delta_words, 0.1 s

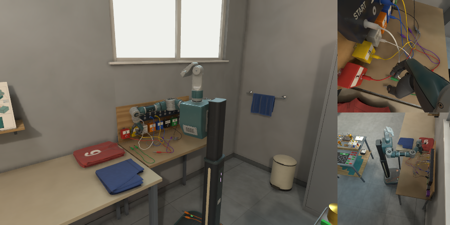R -293 622 1613, -51 85 10, 77 41 48, 28, tips 15 25 124, 24 68 126, 6 68 126, -10 40 66, -21 39 60. Base. Camera 1556, 0 26 96, 100 0 0

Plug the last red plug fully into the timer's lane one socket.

R right 38 up 17 near 21 ccw 9 tipright 4t500500500i500500500m500500500r500500500l500500500 B500500500
